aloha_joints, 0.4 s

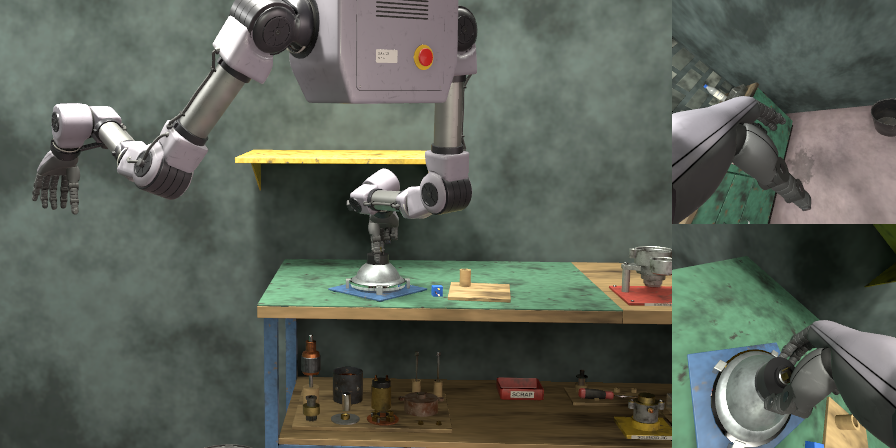R joints -1 5 88 -22 -60 45, 461 -365 99, -2 -2 -100, 79 -61 -1, 50, tips 16 10 124, 23 75 125, 5 75 124, -12 43 56, -28 40 51. L joints 23 24 88 24 -75 -1, 593 424 273, 0 0 -100, -100 0 0, 96, tips 15 12 123, 26 -105 124, 5 -106 125, -16 -106 122, -40 -102 103. Torso joints 686. Base. Camera -1390 1046 530, 81 -56 -15, -57 -82 0
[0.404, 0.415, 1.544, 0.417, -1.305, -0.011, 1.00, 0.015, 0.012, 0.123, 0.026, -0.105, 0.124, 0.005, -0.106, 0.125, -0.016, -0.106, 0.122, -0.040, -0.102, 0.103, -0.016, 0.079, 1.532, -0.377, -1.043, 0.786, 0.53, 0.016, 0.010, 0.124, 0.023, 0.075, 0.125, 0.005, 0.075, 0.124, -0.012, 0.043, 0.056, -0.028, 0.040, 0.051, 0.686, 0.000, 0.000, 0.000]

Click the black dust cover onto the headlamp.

[0.404, 0.417, 1.547, 0.419, -1.307, -0.010, 1.00, 0.015, 0.012, 0.123, 0.026, -0.105, 0.124, 0.005, -0.106, 0.125, -0.016, -0.106, 0.122, -0.040, -0.102, 0.103, -0.016, 0.076, 1.490, -0.387, -1.007, 0.802, 0.37, 0.021, 0.067, 0.102, 0.021, 0.046, 0.117, 0.005, 0.050, 0.115, -0.012, 0.043, 0.056, -0.028, 0.040, 0.051, 0.684, 0.000, 0.000, 0.000]
